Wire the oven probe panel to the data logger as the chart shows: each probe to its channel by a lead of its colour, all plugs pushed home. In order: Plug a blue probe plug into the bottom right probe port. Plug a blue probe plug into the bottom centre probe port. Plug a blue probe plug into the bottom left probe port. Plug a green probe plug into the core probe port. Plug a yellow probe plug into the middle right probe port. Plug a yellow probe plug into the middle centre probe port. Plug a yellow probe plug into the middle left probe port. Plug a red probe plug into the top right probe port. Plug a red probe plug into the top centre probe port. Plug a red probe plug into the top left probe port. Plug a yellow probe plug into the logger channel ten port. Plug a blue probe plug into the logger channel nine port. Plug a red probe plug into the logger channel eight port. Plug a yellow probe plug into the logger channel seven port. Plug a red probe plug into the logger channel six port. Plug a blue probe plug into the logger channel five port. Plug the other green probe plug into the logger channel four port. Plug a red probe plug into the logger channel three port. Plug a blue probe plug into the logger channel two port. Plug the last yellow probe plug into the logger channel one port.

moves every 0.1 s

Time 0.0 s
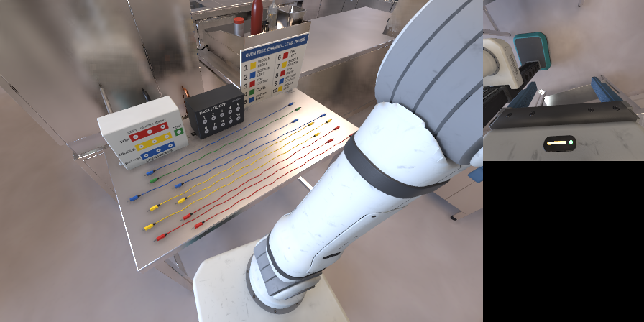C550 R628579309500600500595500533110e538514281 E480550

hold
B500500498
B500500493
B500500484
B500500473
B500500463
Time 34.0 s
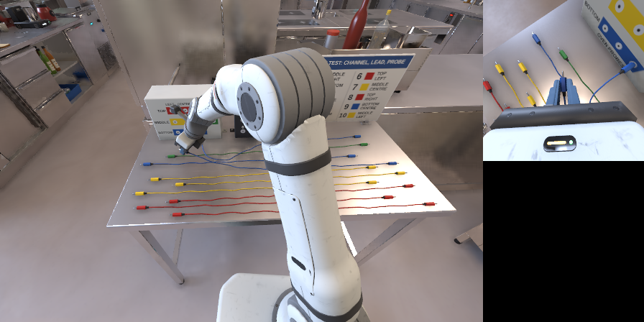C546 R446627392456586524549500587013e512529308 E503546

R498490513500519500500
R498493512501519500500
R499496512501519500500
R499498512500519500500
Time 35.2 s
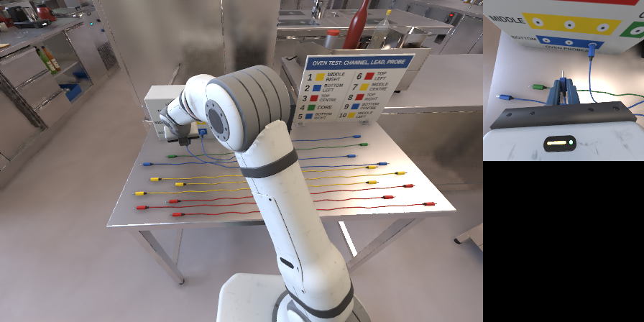C546 R445631407490586549598500520013e501535311 E503546

R499510516500513500500
R498511522500509500500
R499510526500506500500
R499508525501504500500
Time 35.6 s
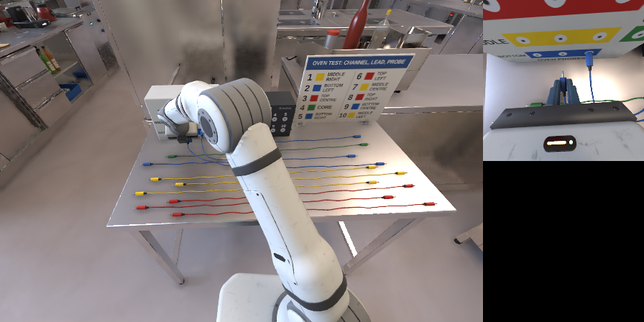C546 R444636417496586550600500508013e496542318 E503546

R499504520
R499500515
R500499508
hold
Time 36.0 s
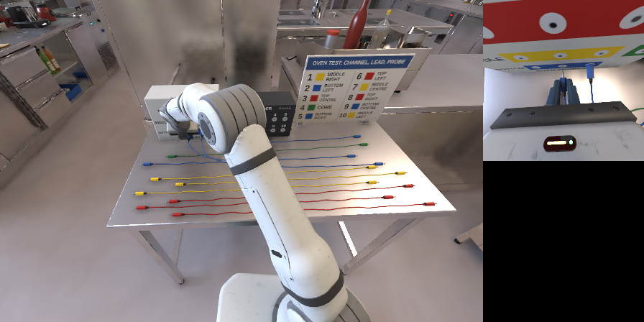C546 R444637422497586551600500507013e495547322 E503546

hold
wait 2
R499500504
R499499507
R500500509
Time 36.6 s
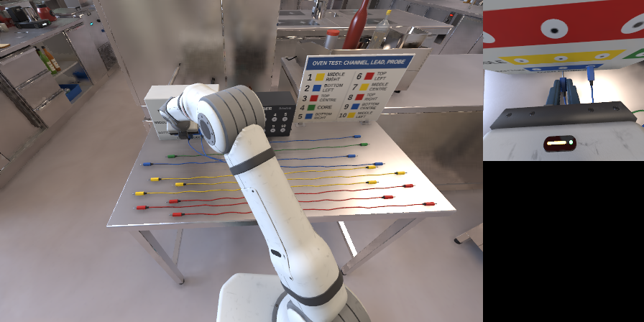C546 R444637424497586551600500507013e495548323 E503546

R500499510
R500499510
R499500512500500501500
R499500512
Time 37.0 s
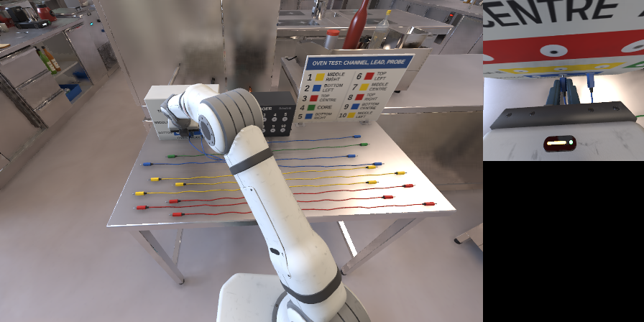C546 R444636427497587550600500506013e494550326 E503546

R499500513
R499500512
R499500509
hold
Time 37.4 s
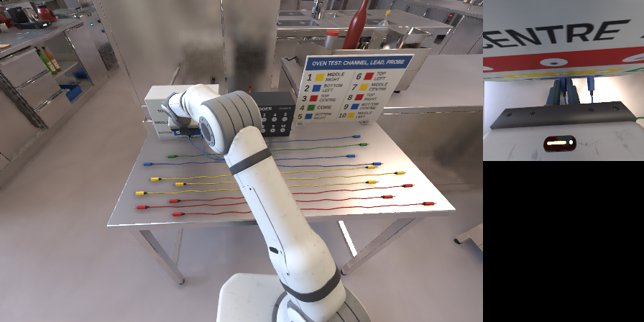C546 R444636429497587549600500506013e494552328 E503546

hold
R499500506
R499500504
R499500501
R500500499
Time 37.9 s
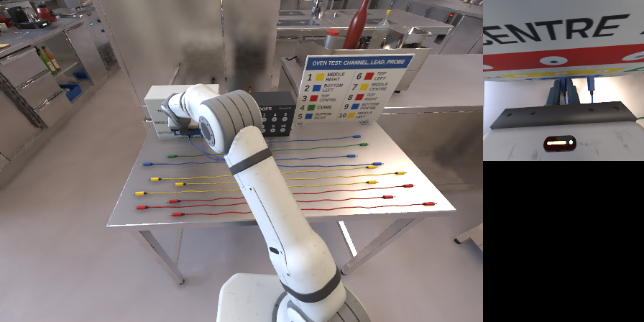C546 R444636428497587550600500506013e494551327 E503546

R500500498
hold
hold
R499500499500500500512
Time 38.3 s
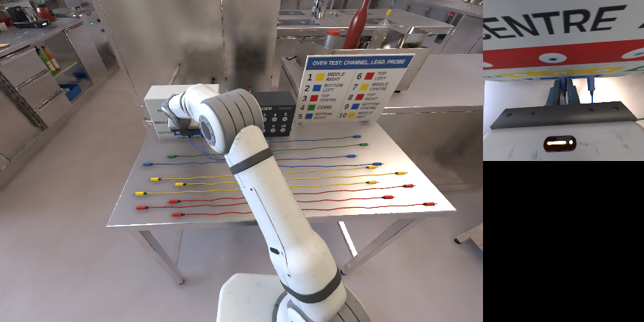C546 R444636428496586551600501506013e494550326 E503546

R499500500
hold
hold
hold
hold
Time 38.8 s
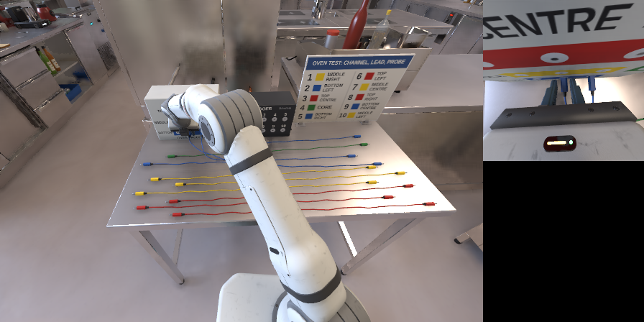C546 R444637428496586551600501506025e494551326 E503546

hold
R501492490
R500485481500499500500
R495483480500494500500
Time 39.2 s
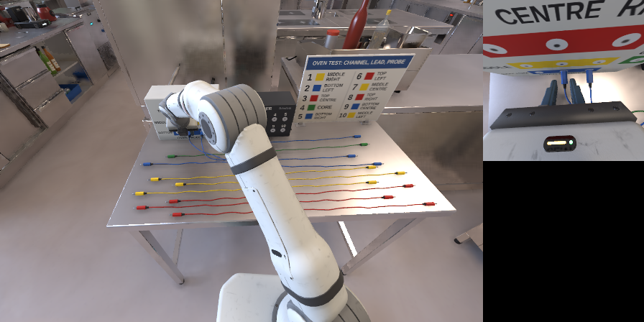C546 R444632423495586551600501508025e495547323 E503546

R490489484500488500500
R486492487500483499500
R485492486500482499500
R483492486500481500500
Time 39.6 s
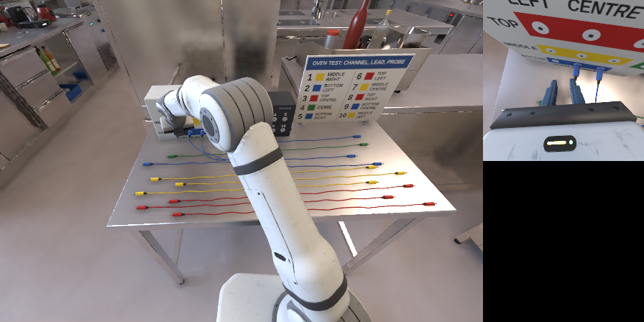C546 R437629417484586549595500532025e497542319 E503546

R483494486499481500500
R484493487499481500500
R484493486500481500500
R484495486500481501500
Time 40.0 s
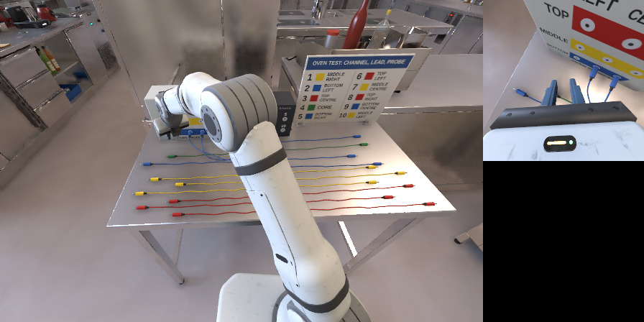C546 R430626411471586542582500557025e498540317 E503546

R484497486500481500500
R484499486500481500500
R484499485500481500500
R484500485500481500500
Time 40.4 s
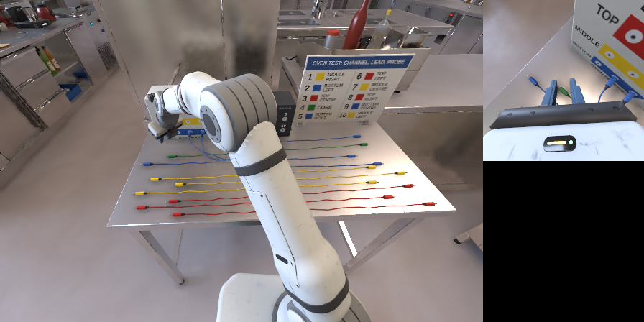C546 R423625405461586532563500578025e498540316 E503546

R484502486500481500500
R485503486499481500500
R485504485499481500500
R485504485500481500500
